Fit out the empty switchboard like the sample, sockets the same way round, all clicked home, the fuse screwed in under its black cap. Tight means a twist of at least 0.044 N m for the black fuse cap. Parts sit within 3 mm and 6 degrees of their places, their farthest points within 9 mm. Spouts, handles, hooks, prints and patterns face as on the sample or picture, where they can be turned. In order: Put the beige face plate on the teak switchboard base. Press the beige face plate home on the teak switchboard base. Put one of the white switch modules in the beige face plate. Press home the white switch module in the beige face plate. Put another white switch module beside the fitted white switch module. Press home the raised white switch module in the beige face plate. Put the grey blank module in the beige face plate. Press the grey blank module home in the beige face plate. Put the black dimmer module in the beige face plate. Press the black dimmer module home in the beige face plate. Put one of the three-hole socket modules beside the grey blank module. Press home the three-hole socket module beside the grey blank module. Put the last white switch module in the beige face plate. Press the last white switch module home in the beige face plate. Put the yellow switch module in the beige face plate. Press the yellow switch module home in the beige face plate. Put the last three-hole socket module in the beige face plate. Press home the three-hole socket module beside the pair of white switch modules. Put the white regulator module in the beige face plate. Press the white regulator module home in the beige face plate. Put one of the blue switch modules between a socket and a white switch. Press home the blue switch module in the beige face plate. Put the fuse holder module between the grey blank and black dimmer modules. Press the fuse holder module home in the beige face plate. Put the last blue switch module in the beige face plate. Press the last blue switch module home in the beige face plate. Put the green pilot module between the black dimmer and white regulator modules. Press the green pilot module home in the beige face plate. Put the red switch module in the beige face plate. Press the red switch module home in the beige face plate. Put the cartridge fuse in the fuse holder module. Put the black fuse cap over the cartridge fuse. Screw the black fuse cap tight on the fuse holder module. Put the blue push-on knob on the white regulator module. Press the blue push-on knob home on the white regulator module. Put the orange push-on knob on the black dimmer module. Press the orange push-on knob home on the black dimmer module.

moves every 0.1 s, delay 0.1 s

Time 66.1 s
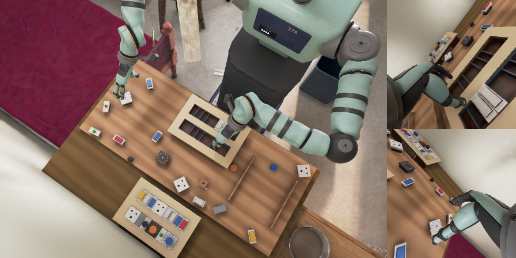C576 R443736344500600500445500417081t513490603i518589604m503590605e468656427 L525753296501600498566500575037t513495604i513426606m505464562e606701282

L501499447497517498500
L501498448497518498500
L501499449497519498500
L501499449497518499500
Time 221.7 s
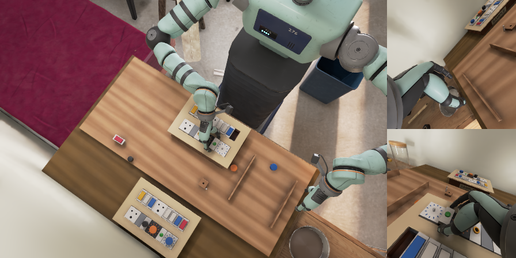C576 R519759296544585471445500417035t513507604i513572605m505537554e468730389 L588737246499600500556500583037t513494604i513427605m505463563e670684294

R503487500508500512500t500504500i500499500m500500506
R503489500510500515500t500512500i500491500
R502493500510500516500t500512500i500489500
R501496500510500515500t500511500i500489500e510480475
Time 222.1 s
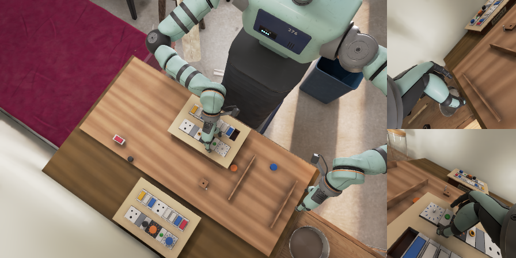C576 R519756296531593480445500417035t513507604i513572606m505537562e469724381 L588737246500600500556500583037t513494604i513427605m505463563e670684294

R502497500510500515500t500509500i500488500e512481475
R502498500510500515500t500508500i500494500
R502498500509500514500t500502500i500495500
R501498501505500509500t500503500i500497500
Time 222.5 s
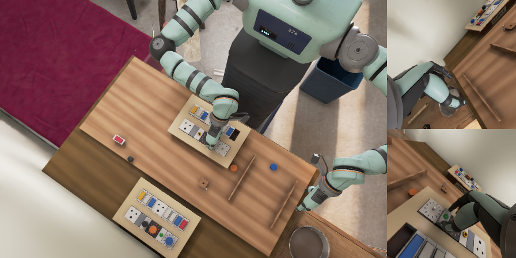C576 R519756296508600495445500417016t513519605i513559606m505537563e475716370 L588737246500600500556500583037t513494604i513427605m505463563e670684294

Rt500502499i500494499m500500499
Rt500501500i500499500m500499500
Rt500501500m500499500
R500500501m500500501
